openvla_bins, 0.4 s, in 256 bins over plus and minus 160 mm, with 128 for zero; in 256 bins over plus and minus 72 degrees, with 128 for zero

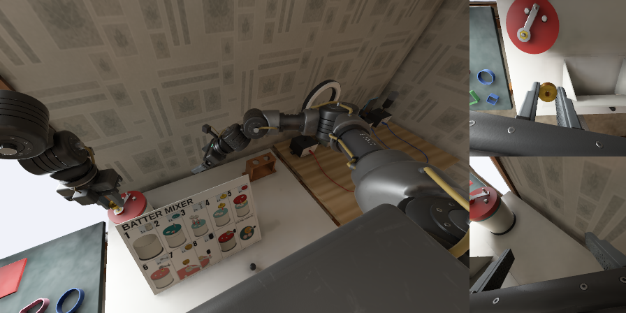R -141 12 691, -71 36 61, 20 -72 66, 110. L -345 134 479, 2 68 73, 98 -15 11, 25. Base. Camera 741, 0 -67 -74

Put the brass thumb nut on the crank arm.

128 128 128 128 128 128 255 96 147 187 128 116 117 0 128 128 128
